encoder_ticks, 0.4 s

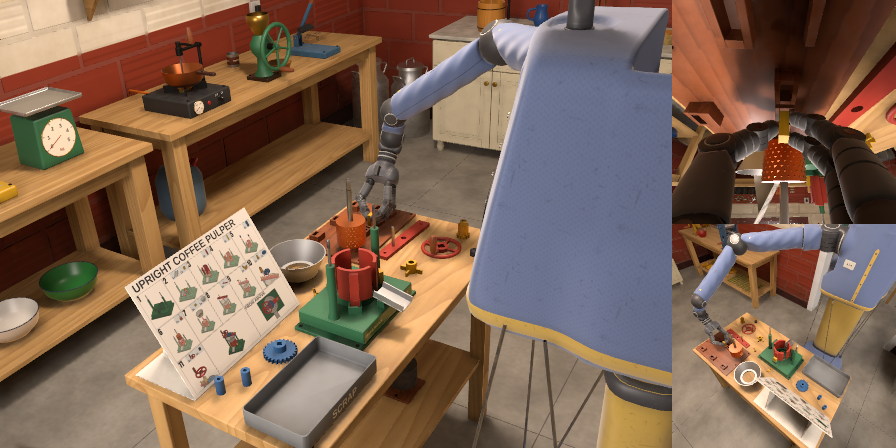R joints 82 58 -123 60 -42 52 -72, 758 -602 47, 0 62 -78, -100 5 4, 11, tips 0 -18 177, 15 15 178, -15 16 178. Torso joints 800. Base. Camera -177 1094 1057, 47 -75 -47, -86 -50 -6
2977,2704,645,2736,1566,2636,1234,11,0,-18,177,15,15,178,-15,16,178,800,0,0,2048

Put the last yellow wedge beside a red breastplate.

2976,2704,645,2737,1566,2636,1235,37,0,-31,176,15,30,178,-15,29,178,800,0,0,2048
